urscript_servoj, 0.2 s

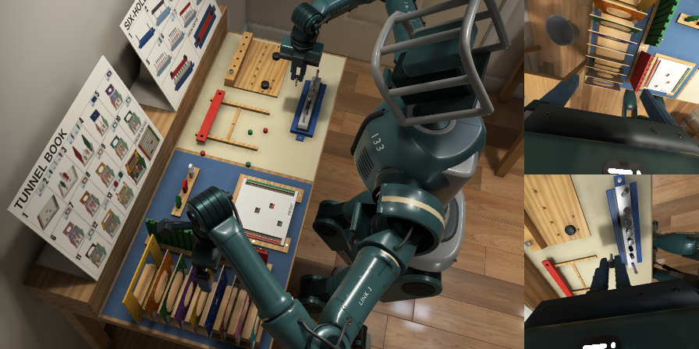R joints 95 73 -89 127 -86 92 -35, 353 -288 947, 1 1 -100, -100 1 -1, 12. L joints 111 72 -83 105 -76 114 -144, 384 372 1084, -1 0 -100, 0 -100 0, 110. Torso joints 351. Base. Camera 223 770 2067, 11 -53 -84, -97 -26 4
servoj([1.6593, 1.2801, -1.5617, 2.2185, -1.4962, 1.6138, -0.6195]) # right
rq_move(227) # right
servoj([1.9300, 1.2620, -1.4554, 1.8384, -1.3206, 1.9890, -2.5060]) # left
rq_move(0) # left
set_torso([0.351])
set_base([0.000, 0.000, 0.0000])

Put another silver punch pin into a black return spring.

servoj([1.6230, 1.3155, -1.5689, 2.3629, -1.5193, 1.5877, -0.5114]) # right
rq_move(254) # right
servoj([1.9299, 1.2611, -1.4557, 1.8382, -1.3211, 1.9887, -2.5057]) # left
